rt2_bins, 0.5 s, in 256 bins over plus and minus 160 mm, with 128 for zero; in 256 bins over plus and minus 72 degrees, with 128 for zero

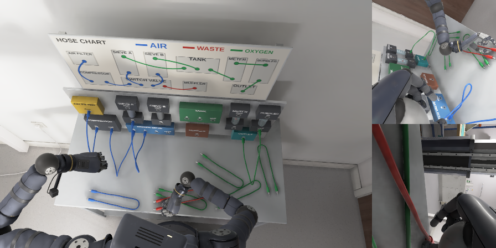R 264 -2 13, -5 74 -67, -100 -6 0, 14, tips 15 26 124, 15 67 126, 6 43 75, -10 40 66, -21 39 59. L 406 226 372, 41 -7 -91, 17 99 0, 19, tips 15 -23 124, 15 -71 125, 6 -43 74, -10 -40 66, -21 -39 59. Base. Camera 69 -112 1442, 42 -2 -91, -5 -100 -1

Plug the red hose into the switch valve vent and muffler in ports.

0 130 136 127 128 128 128 218 129 128 128 128 128 128 128 128 128 128 128 128 128 128 128 128 128 128 128 128 128 204 128 128 128 128 128 128 128 128 128 128 128 128 128 128 128 128 128 128
